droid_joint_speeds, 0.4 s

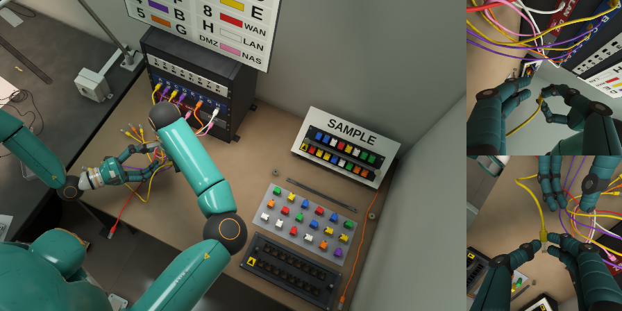R joints 86 35 -61 81 82 -98 15, 510 -67 174, 0 -1 -100, 69 73 -1, 8, tips 0 -13 144, 12 12 145, -12 12 145. L joints 86 44 -118 115 -46 -69 -20, 492 6 149, 79 -61 -4, 30 33 90, 42, tips 0 30 145, 12 -29 146, -12 -29 147. Torso joints 480. Base. Camera 162 -394 1171, 40 17 -90, 46 -89 3

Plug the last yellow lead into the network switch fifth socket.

[0.00, 0.00, 0.00, 0.00, 0.00, 0.00, 0.00, 1.00, 0.000, 0.000, 0.000, 0.000, 0.000, 0.000, 0.000, 0.000, 0.000, -0.04, -0.02, 0.05, -0.18, -0.29, 0.22, 0.40, 0.67, 0.000, 0.000, 0.000, 0.000, 0.000, 0.000, 0.000, 0.000, 0.000, 0.000, 0.000, 0.000, 0.000]
